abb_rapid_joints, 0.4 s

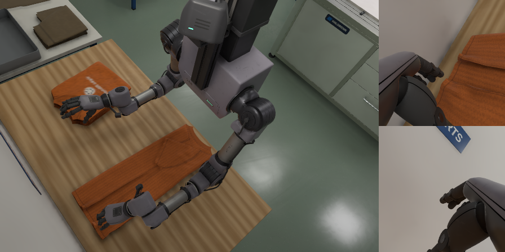R joints -20 7 113 -60 -19 68, 474 -318 236, 73 -17 -66, 64 -20 75, 96, tips 15 -11 123, 26 104 125, 5 105 125, -16 104 122, -39 101 104. L joints 15 2 83 -157 66 143, 547 104 93, 2 -1 -100, -83 55 -2, 96, tips 15 13 123, 26 -104 125, 5 -107 125, -16 -106 121, -39 -99 105. Torso joints 553. Base. Camera 683 431 1362, -45 -32 -84, -76 63 16
T_ROB_R: MoveAbsJ [-19.6,6.7,112.8,-59.7,-19.1,68.2], vmax, fine, tool0;
T_ROB_R: g_MoveTo 96.0;
T_ROB_R: Set_thumb [15.3,-10.5,123.2];
T_ROB_R: Set_index [25.8,103.9,125.0];
T_ROB_R: Set_middle [5.0,104.6,124.9];
T_ROB_R: Set_ring [-15.9,104.3,121.8];
T_ROB_R: Set_little [-39.5,100.8,103.8];
T_ROB_L: MoveAbsJ [14.9,1.5,83.0,-156.6,66.3,143.0], vmax, fine, tool0;
T_ROB_L: g_MoveTo 96.0;
T_ROB_L: Set_thumb [14.9,12.6,122.9];
T_ROB_L: Set_index [25.8,-104.2,124.9];
T_ROB_L: Set_middle [5.0,-106.6,124.8];
T_ROB_L: Set_ring [-16.1,-106.3,121.3];
T_ROB_L: Set_little [-39.1,-99.0,104.8];
Set_torso [553.1];
Set_base [0.0,0.0,0.0];

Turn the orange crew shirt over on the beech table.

T_ROB_R: MoveAbsJ [-9.2,6.3,102.5,-92.9,8.0,96.5], vmax, fine, tool0;
T_ROB_R: Set_thumb [15.2,-10.5,123.2];
T_ROB_R: Set_index [26.1,103.9,125.1];
T_ROB_R: Set_middle [5.0,104.4,124.9];
T_ROB_R: Set_ring [-16.2,103.9,121.8];
T_ROB_R: Set_little [-39.3,101.1,104.2];
T_ROB_L: MoveAbsJ [14.9,1.5,82.9,-156.6,66.2,142.9], vmax, fine, tool0;
T_ROB_L: Set_thumb [14.9,13.0,122.4];
T_ROB_L: Set_index [25.6,-106.2,123.5];
T_ROB_L: Set_middle [5.0,-106.5,124.8];
T_ROB_L: Set_little [-40.1,-101.9,103.6];
Set_base [-0.1,-0.1,0.0];
